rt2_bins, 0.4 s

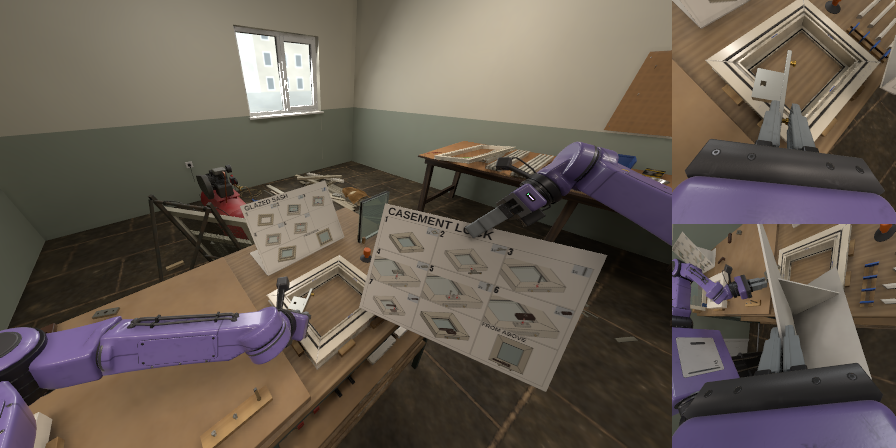R 563 -295 1244, -2 73 -69, 74 -45 -49, 7. L 515 107 988, 68 -15 -72, -21 -98 0, 15. Base. Head 2 32. Camera 140 0 1522, 85 2 -53, 3 -100 0

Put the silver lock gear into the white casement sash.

0 128 129 128 128 128 128 255 128 129 128 128 128 128 254 128 128 154 128 128
